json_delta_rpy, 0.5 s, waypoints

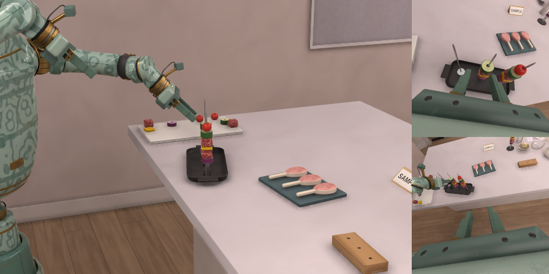R 525 -125 391, 48 52 -70, 74 -68 0, 34. L 593 307 167, 64 31 -70, 44 -90 0, 43. Base. Camera 1447 -1416 734, -40 86 -32, 91 42 -1

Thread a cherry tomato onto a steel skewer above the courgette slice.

{"right": {"position": {"x": -0.1, "y": 0.4, "z": 0.1}, "rotation": {"roll": -0.1, "pitch": 0.0, "yaw": 0.0}}, "left": {"position": {"x": -73.7, "y": 166.2, "z": -38.2}, "rotation": {"roll": 0.0, "pitch": 0.3, "yaw": 0.3}}}
